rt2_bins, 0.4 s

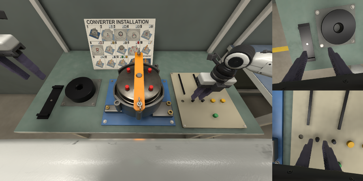R 399 -325 50, -1 0 -100, -2 -100 0, 28. L 425 437 192, 0 0 -100, -1 -100 0, 60. Base. Head 0 57. Camera 140 0 520, 54 0 -84, 0 -100 0

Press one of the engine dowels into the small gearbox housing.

0 128 128 127 128 128 130 199 128 128 128 128 128 128 136 128 128 128 128 128
